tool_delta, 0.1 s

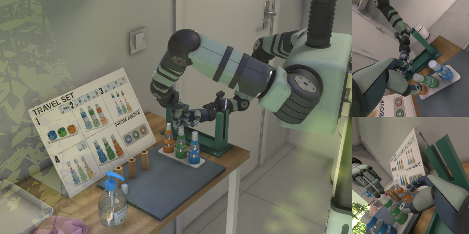R 32 853 1522, -32 4 -95, -95 0 32, 40, tips 13 13 104, 20 66 105, 5 66 105, -8 34 55. L 12 808 1431, 0 100 -1, -48 -1 -88, 34, tips 13 -16 104, 20 -62 106, 5 -63 105, -9 -35 51. Base. Camera 953, 0 48 88, 100 0 0

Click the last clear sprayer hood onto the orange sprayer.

R500500500500500500499t500500500i500500500m500501500r500500500 L497541489500500467501t500501500i500500500m500500500r501501503 B500500500
